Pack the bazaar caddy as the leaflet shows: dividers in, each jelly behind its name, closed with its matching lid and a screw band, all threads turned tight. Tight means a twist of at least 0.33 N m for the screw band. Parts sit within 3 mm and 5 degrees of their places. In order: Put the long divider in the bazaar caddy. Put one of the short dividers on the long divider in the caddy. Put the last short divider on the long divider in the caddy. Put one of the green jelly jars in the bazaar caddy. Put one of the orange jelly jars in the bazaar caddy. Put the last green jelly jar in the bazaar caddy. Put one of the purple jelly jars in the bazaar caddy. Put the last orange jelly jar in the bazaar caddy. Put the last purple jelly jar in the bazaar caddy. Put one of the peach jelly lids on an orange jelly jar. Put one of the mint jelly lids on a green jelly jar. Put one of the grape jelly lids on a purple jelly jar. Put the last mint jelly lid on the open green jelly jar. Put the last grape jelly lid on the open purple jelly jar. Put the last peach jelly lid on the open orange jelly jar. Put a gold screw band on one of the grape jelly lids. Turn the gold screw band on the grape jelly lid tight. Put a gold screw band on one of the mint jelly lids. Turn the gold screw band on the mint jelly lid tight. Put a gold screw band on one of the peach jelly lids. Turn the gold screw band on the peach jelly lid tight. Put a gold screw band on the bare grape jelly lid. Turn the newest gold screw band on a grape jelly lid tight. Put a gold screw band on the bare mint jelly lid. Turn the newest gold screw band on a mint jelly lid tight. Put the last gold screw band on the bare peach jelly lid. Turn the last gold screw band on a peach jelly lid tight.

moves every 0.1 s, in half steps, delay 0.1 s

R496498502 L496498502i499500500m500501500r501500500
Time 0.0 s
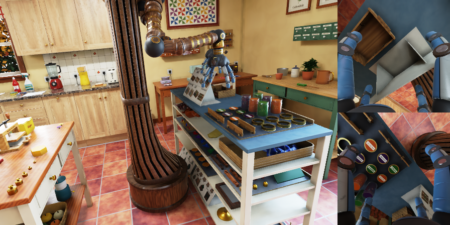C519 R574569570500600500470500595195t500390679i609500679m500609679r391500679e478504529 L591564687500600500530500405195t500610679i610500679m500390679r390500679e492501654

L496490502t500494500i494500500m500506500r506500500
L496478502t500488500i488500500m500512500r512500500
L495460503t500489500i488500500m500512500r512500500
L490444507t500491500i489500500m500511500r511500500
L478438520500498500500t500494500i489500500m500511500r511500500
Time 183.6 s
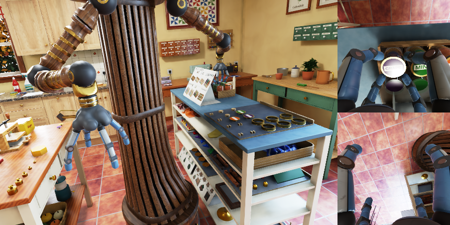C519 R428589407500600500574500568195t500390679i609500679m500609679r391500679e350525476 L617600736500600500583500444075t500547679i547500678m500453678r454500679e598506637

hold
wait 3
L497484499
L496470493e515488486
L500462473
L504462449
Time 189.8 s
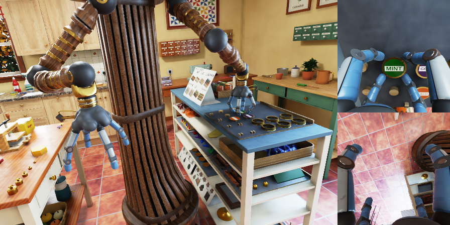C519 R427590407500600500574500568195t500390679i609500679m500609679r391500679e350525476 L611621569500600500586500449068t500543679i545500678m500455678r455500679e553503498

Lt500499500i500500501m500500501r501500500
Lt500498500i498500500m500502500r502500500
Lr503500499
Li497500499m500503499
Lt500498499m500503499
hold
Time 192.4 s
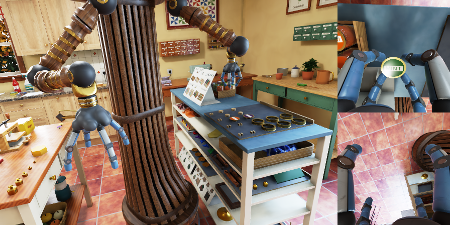C519 R428589407500600500574500568195t500390679i609500679m500609679r391500679e350525476 L619592659499600500587500451063t500540678i542500678m500458679r459500678e601514558

L462476619e523496607
L462476621502498499500
L462476621
L463478616502498499500
L466482608
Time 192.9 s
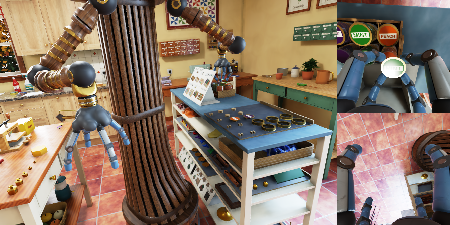C519 R428589407500600500574500568195t500390679i609500679m500609679r391500679e350525476 L609585693499600499588500452063t500540678i542500678m500458679r459500678e606513590

L473496585
L482512558e495494554
L492518529
L497516508
L497510499
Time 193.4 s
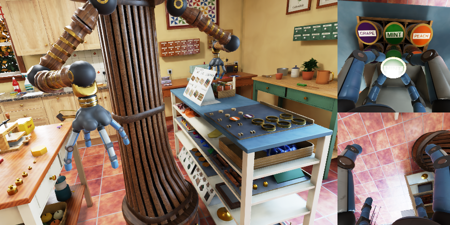C519 R428589407500600500574500568195t500390679i609500679m500609679r391500679e350525476 L603586713500600499588500452063t500540678i542500678m500458679r459500678e605511610

L499502498
hold
hold
hold
hold
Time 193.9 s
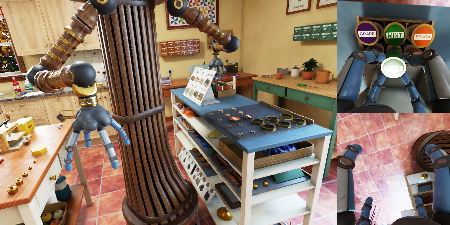C519 R428589407500600500574500568195t500390679i609500679m500609679r391500679e350525476 L603587713500600500588500452063t500540678i542500678m500458679r459500678e605512609

L497498499
L495498498
hold
hold
hold
L498506501
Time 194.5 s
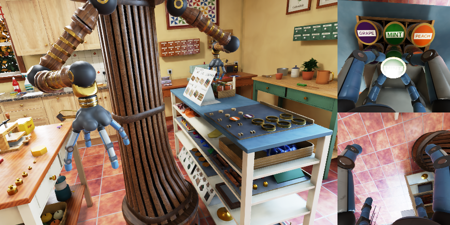C519 R428589407500600500574500568195t500390679i609500679m500609679r391500679e350525476 L603587713500600500588500452063t500540678i542500678m500458679r459500678e605512609

L498516501
L497530499
L497538499
L497538499
L498532501
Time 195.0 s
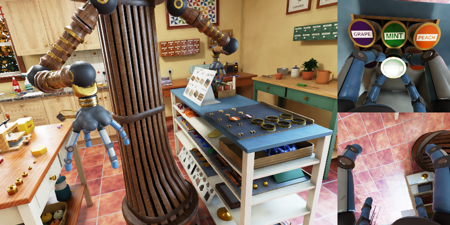C519 R428589407500600500574500568195t500390679i609500679m500609679r391500679e350525476 L603595712500600500588500452063t500540678i542500678m500458679r459500678e603514609

L498522501
L497514499
L496510500
L496506502
hold
